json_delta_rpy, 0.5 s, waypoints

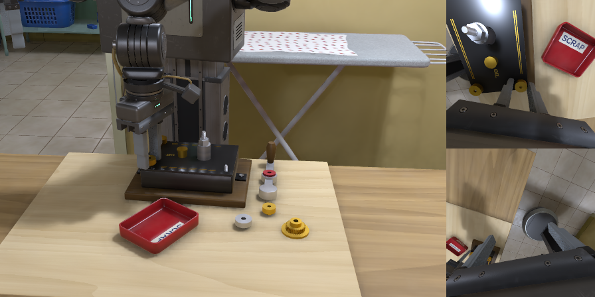R 457 -192 1138, 1 1 -100, -73 -68 -1, 110. L 567 130 961, 0 0 -100, 98 -21 0, 30. Base. Camera 1326 458 1390, -87 -22 -45, -25 97 1

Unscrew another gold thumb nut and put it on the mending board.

{"right": {"position": {"x": 0.1, "y": 0.1, "z": -0.3}}, "left": {"position": {"x": 0.1, "y": -0.1, "z": -0.1}, "rotation": {"roll": -0.2, "pitch": 0.2, "yaw": -58.0}, "grip": 0.00}, "base": {"forward": 0.1, "left": 0.0, "turn_left": 0.0}}
